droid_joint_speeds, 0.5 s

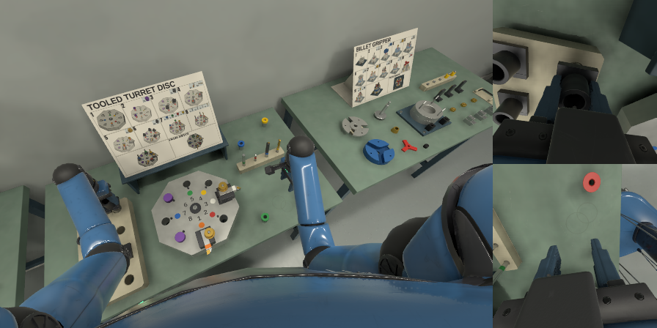R joints 5 2 110 0 -112 71, 439 -243 972, 0 0 -100, -97 -24 0, 46. L joints 28 23 72 0 -95 -13, 516 446 913, 0 -1 -100, 25 -97 1, 39. Torso joints 806. Base. Head -11 58. Camera 100 -12 1717, 51 -11 -85, -20 -98 0

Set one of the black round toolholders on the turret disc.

[0.00, 0.00, -0.01, 0.00, 0.00, 0.00, 0.51, -0.27, -0.09, 0.56, 0.00, -0.48, 0.03, 0.72, 0.000, 0.000, 0.000, 0.000, 0.00, 0.00]
